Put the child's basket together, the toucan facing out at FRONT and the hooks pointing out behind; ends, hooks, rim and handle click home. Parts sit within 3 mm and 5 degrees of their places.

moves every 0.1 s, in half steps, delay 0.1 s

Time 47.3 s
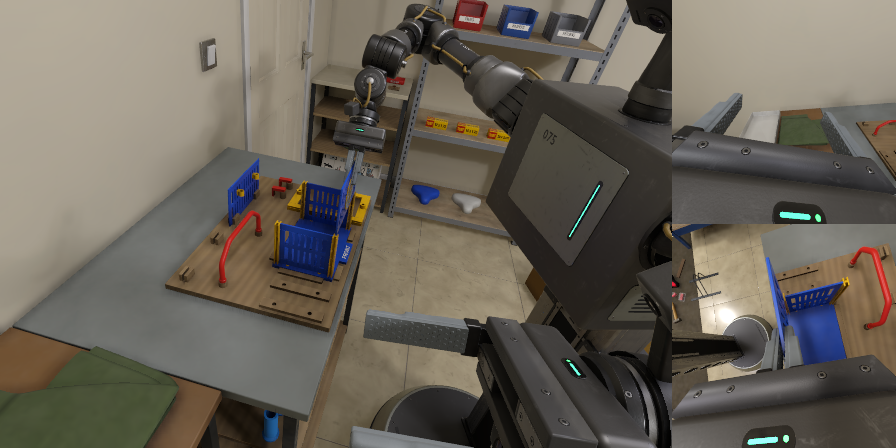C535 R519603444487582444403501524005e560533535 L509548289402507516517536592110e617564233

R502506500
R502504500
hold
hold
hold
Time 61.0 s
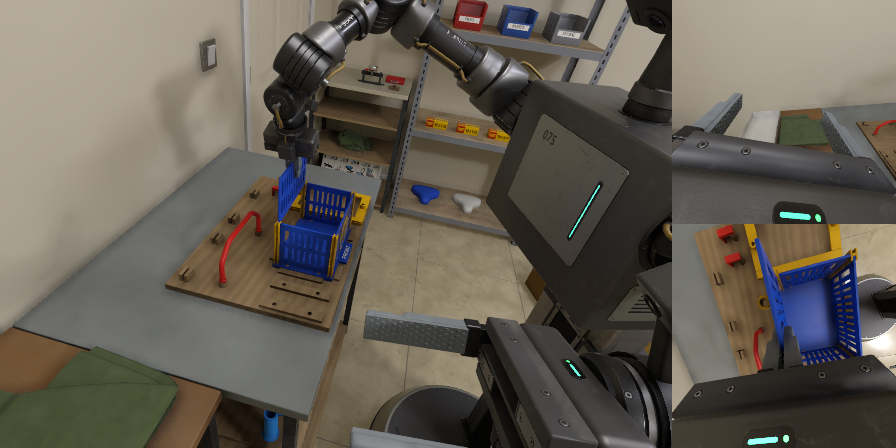C535 R487607456507595530597500476003e524513471 L509548289402507516517536592110e617564233

R500514502
R500532502
R502552502
R500564500
R500572500
R500574500
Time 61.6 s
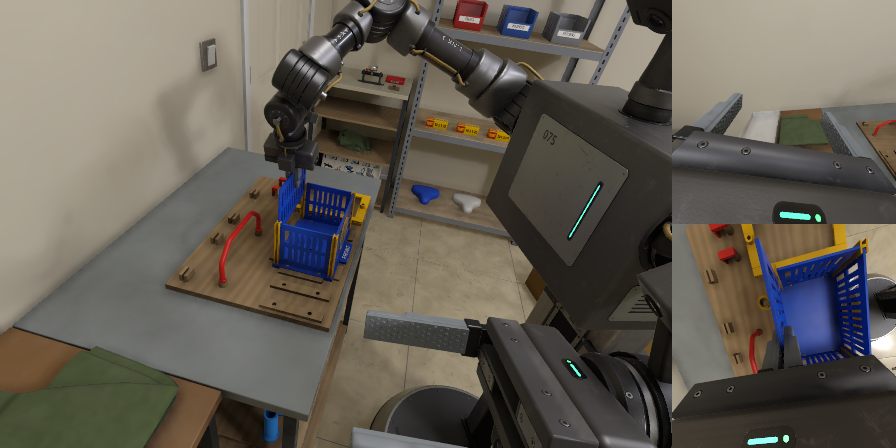C535 R488616456507595530597500476003e522519471 L509548289402507516517536592110e617564233

R500570500e486540495
R500564500
R500548500
R502536500
R500524500
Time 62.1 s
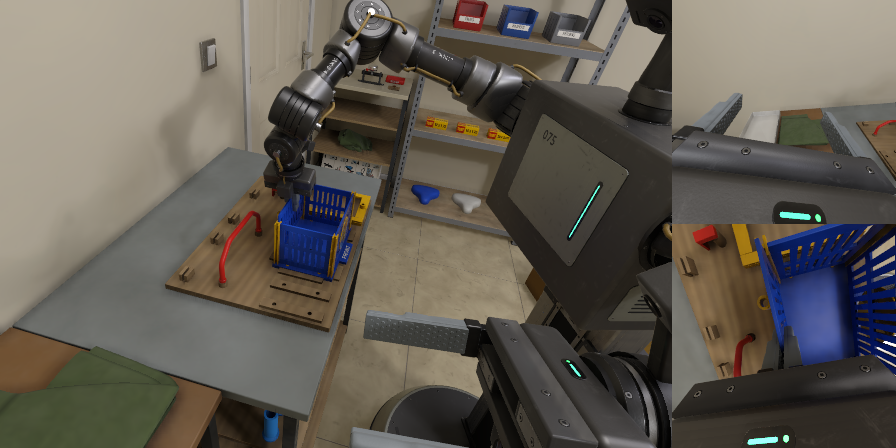C535 R488632456507595530597500476003e518529470 L509548289402507516517536592110e617564233

R500520500e494524504
R500510500
hold
hold
R500502502500502500527
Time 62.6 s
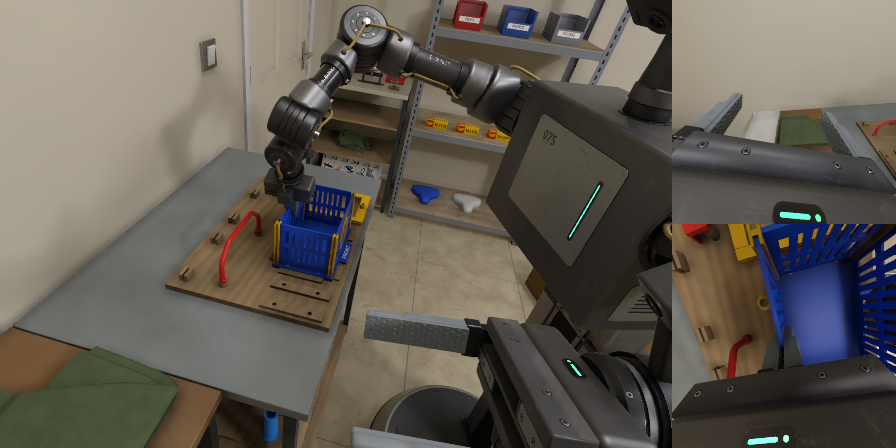C535 R488636456507595530597500476003e517533471 L509548289402507516517536592110e617564233

hold
hold
hold
R500496500500498500500
R500484500502494500500
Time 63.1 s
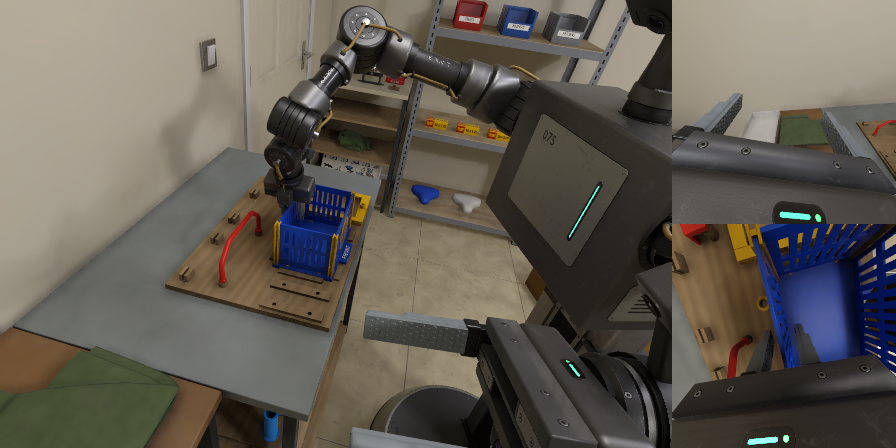C535 R488636456507595530597500476030e517534471 L509548289402507516517536592110e617564233

R500468500502488500500
R498448502504478500500
R498434502504468500506
R496426506506462500500
R497430512506460500500
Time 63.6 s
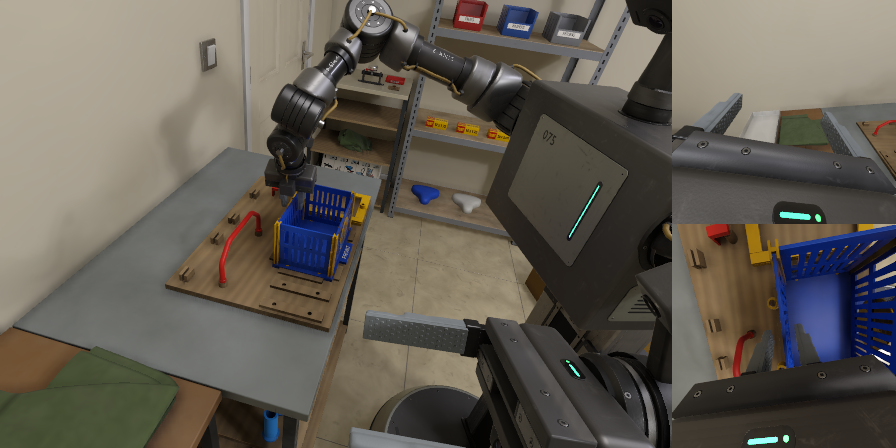C535 R487627456503594533599501489031e519527471 L509548289402507516517536592110e617564233

R494440525508458499500e525444510
R491450535508458499500e526450520
R488464549506458502500e525462532
R487476561506458502500e526472550
R486488573506458502500e524494570
